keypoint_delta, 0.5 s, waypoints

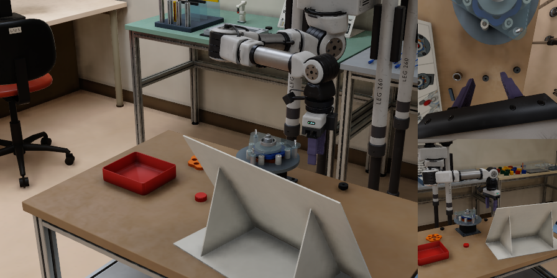R 259 671 1423, 0 100 0, 43 0 90, 57. Base. Camera 1591, -1 40 92, 100 1 0

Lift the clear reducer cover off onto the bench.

R397469601491501506509501495 B500500500
